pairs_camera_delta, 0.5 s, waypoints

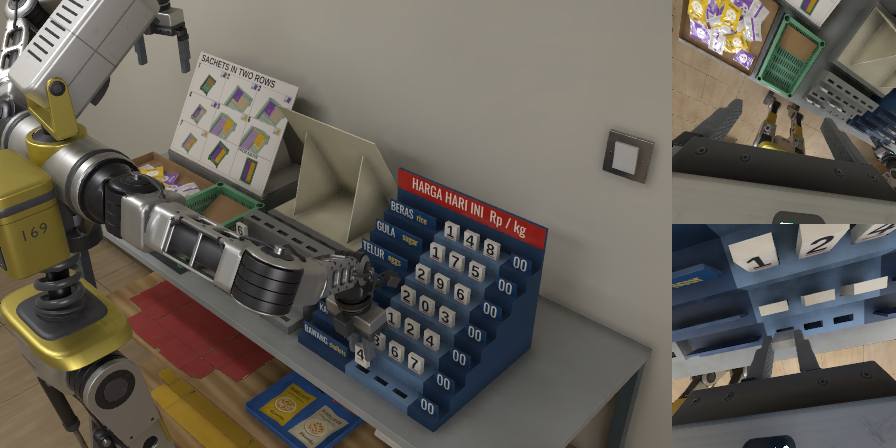R 50 240 1451, 13 78 61, 71 36 -61, 29. L -381 -357 1677, 2 85 53, 88 23 -41, 110. Base. Camera 1043, -2 -85 -53

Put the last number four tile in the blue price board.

R: position x=+0 y=+19 z=+12 rotation rx=+0.1 ry=+0.4 rz=+0.2 grip=-10 | L: position x=+1 y=+0 z=+0
